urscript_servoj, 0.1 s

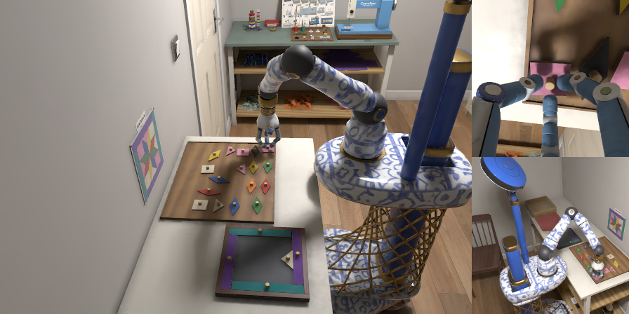R joints -27 50 -62 124 64 48 -56, 407 -149 840, 0 -1 -100, 94 -35 0, 19, tips 0 -18 147, 15 8 146, -15 9 147. Torso joints 530. Base. Camera 377 1150 1717, 10 -80 -59, -99 -9 -5
servoj([-0.4661, 0.8758, -1.0753, 2.1592, 1.1162, 0.8427, -0.9774])
rq_move(221)
set_thumb([0.000, -0.018, 0.147])
set_index([0.015, 0.008, 0.146])
set_middle([-0.015, 0.009, 0.147])
set_torso([0.530])
set_base([0.000, 0.000, 0.0000])

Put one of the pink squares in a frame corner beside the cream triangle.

servoj([-0.4500, 0.8868, -1.0495, 2.1619, 1.1406, 0.8246, -0.9957])
rq_move(240)
set_thumb([0.000, -0.012, 0.147])
set_index([0.011, 0.006, 0.147])
set_middle([-0.010, 0.006, 0.147])
set_base([0.000, 0.000, 0.0003])
